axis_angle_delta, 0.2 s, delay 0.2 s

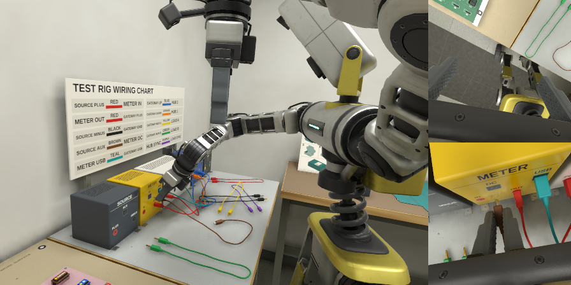R 536 -132 98, 54 -15 -83, -28 -96 0, 11. L 344 242 423, 0 0 -100, 0 -100 0, 110. Base. Camera 329 635 453, 5 -98 -20, -100 -7 6

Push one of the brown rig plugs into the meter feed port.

right position: 0.6 -0.2 0.1; rotation: 0.43 -0.59 0.68 0.4; gripper: 0.0
left position: 0.0 0.0 0.0
